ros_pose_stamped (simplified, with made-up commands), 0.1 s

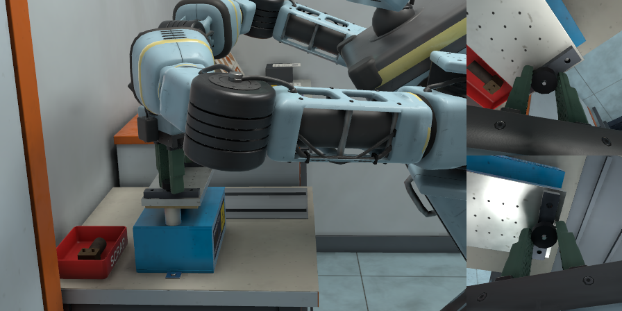R 500 -46 954, 1 0 -100, 41 -91 1, 29. L 499 121 953, 0 -1 -100, -63 77 0, 28. Base. Camera 291 1144 1290, 10 -96 -27, -100 -9 -4
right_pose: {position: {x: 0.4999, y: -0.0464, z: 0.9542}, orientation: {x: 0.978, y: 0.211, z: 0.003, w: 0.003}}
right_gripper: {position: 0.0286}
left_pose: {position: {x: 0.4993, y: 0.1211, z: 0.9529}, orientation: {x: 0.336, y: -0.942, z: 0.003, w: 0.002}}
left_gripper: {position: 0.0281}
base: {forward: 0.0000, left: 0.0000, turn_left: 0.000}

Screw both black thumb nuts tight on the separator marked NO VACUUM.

right_pose: {position: {x: 0.4989, y: -0.0454, z: 0.9542}, orientation: {x: 0.998, y: 0.070, z: 0.003, w: 0.003}}
right_gripper: {position: 0.0000}
left_pose: {position: {x: 0.4993, y: 0.1216, z: 0.9529}, orientation: {x: 0.201, y: -0.980, z: 0.002, w: 0.003}}
left_gripper: {position: 0.0000}
